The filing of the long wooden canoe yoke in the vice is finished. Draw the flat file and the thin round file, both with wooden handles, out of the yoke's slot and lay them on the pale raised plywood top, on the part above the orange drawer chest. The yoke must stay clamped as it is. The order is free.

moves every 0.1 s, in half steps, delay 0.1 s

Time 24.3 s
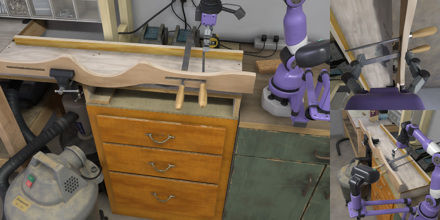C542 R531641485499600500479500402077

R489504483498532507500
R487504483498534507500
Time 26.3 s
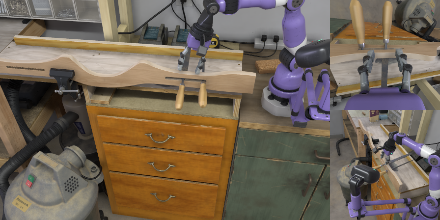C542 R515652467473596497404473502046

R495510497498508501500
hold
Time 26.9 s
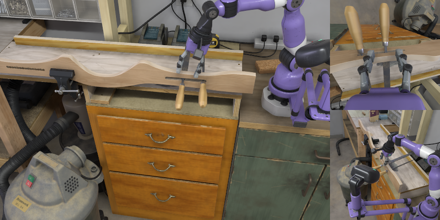C542 R514654466472596496404472508046

R496516499
R491532498
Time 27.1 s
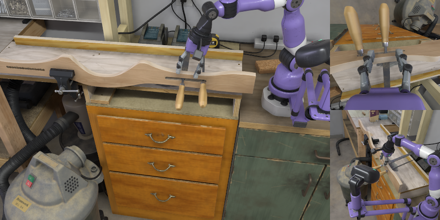C542 R514655466472596496404472508046

R484548496500502500500
R484548496
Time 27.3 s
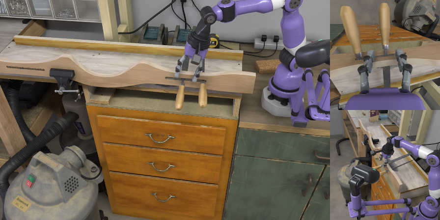C542 R513659465472596497404472508046

R489536499
R494518500
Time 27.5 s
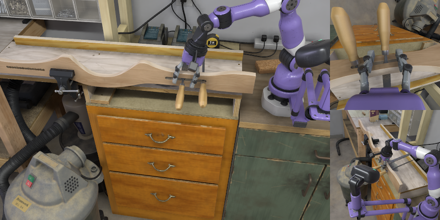C542 R511664465472596497404472509046

R498506499
hold
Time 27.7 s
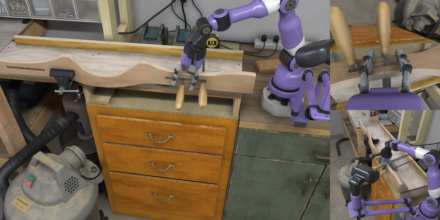C542 R510665465472596497404472509046

R500500500501500502460
R500500500501500502460
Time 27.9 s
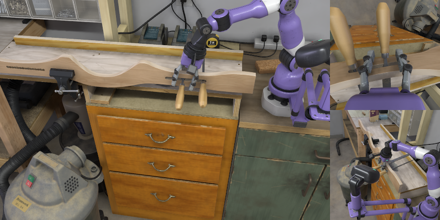C542 R510666465472596497404472509046

R500500500500500500460
hold
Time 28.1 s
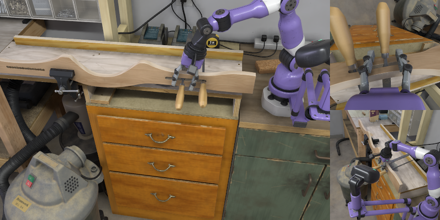C542 R510666465471596497405471508046

hold
R500500500500500500460
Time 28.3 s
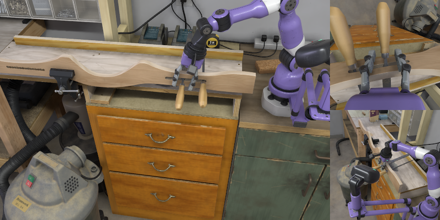C542 R510666465471596497404472509034

R500500500500500500476
hold
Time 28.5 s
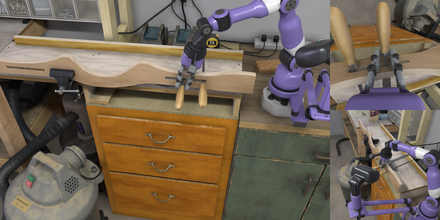C542 R510665465471596497404472509019

hold
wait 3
R499502490494498502500
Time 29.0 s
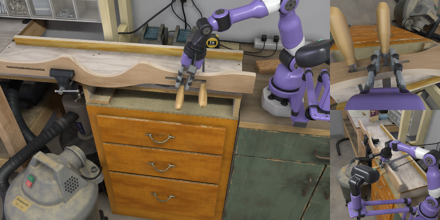C542 R510665465471596497404472509018

R495502476488498502500
R490502453482500503500
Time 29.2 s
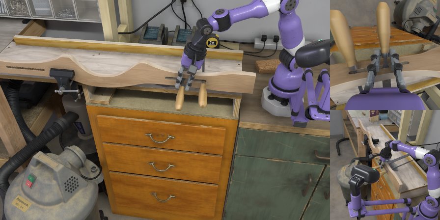C542 R510666463471595494405471509018

R487498429476502503500
R486494412474500504500
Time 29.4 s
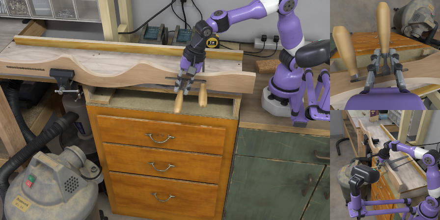C542 R509666457470594487405471511018

R485490407476500505500
R482486405480500504500
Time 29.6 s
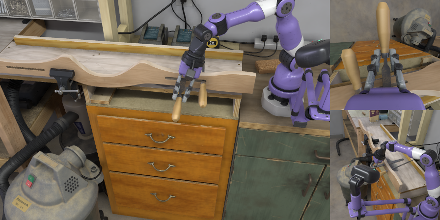C542 R507665447469593479405471514018

R482484405484500503500
R482482405489500503500
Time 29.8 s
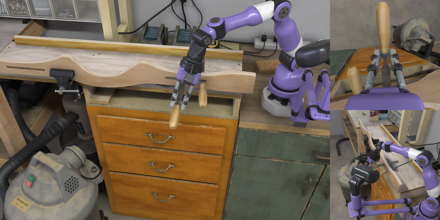C542 R505664437468591473405472516018

R482480405489500505500
R482478405490500507500
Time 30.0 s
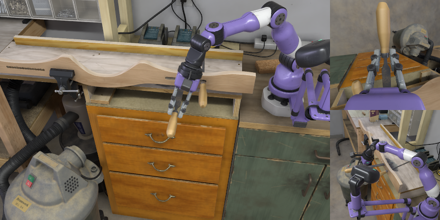C542 R504662427467589470406471517018

R484474411490500509500
R490462430490502509500
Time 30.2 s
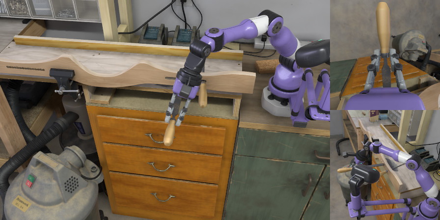C542 R502660416465588467407470518018

R495450456492504509500
R496444493497508505500
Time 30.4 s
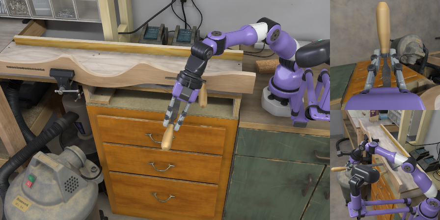C542 R501656410462585465408467520018

R493446525501510502500
R492460536501510502500
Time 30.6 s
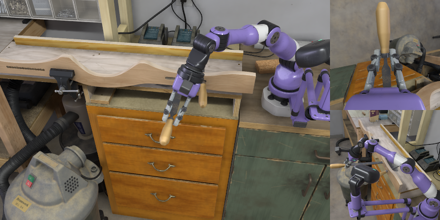C542 R500649410460585466409466524018

R494478529500508500500
R496490516
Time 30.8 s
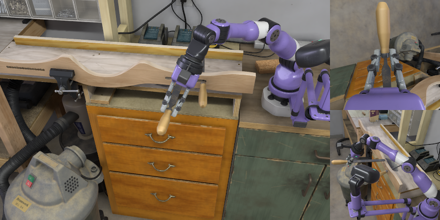C542 R500646414458585467410466527018

hold
hold
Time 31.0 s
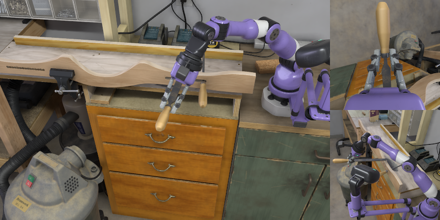C542 R499645415458585468410466528018

hold
R495494512502502499500
R490486528504506499500
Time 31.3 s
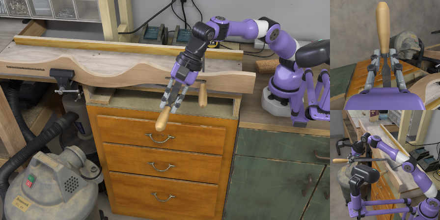C542 R499645415458585468410466528018

R482478551504514499500
R476474574501520498500
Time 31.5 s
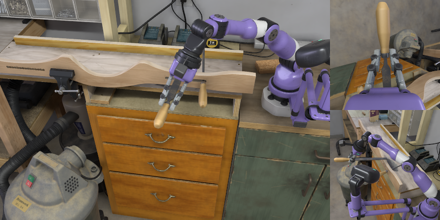C542 R498644418458585470410466529018

R472474588501522498500
R468478595501526498500
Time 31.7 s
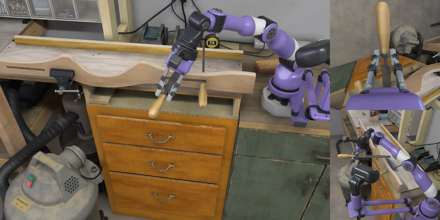C542 R496641426456586473413467535018

R467486600499528498500
R466492602499526498500
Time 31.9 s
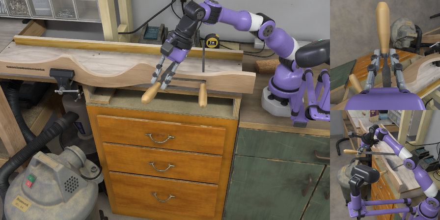C542 R492638436455586478416468544018

R468496602500526500500
R468498602500528500500
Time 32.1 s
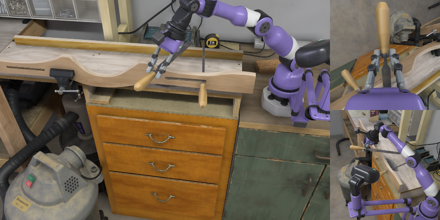C542 R489638447454587482420468552018

R470502603498530499500
R473508604498530499500
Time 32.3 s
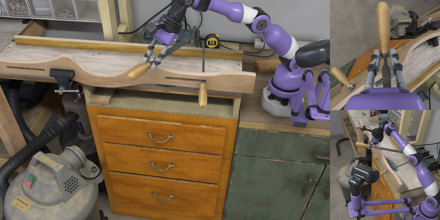C542 R485637458452587486426469560018

R473512604498530501500
R474518602498530499500
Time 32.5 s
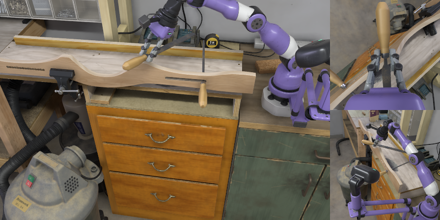C542 R482638470451587490433470568018

R478526601495530497500
R481534597495532497500
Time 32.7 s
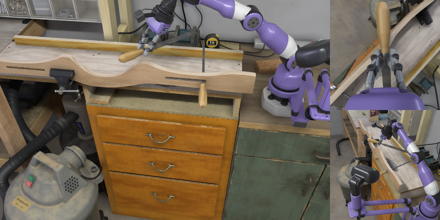C542 R479640481451587495441471576018

R483546591493532496500
R483558584492534494500
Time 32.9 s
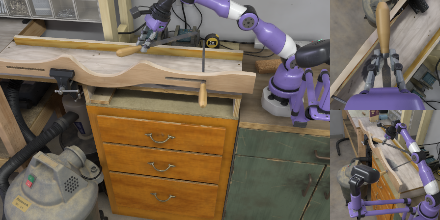C542 R477644491451587499450474583018

R487570575491534492500
R490578566491532490500
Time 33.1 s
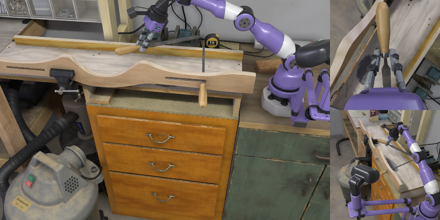C542 R476650501453588502461478589018

R494586556489532491500
R495586547489530493500
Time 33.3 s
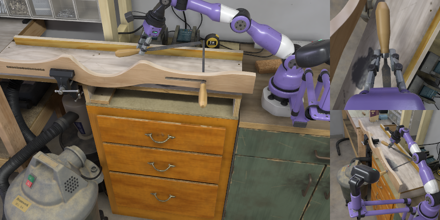C542 R475659508457590504471483594018

R498574534491522492500
R500558521494514493500
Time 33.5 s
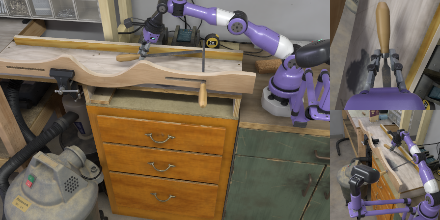C542 R474669513460592504482488598018

R501540510495508497500
R499528504496504499527
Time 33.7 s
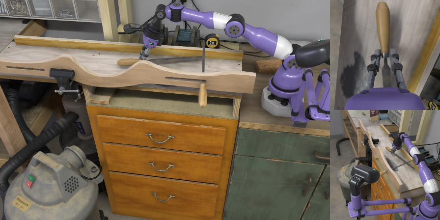C542 R474675516463593504487490599018

R500514500
hold
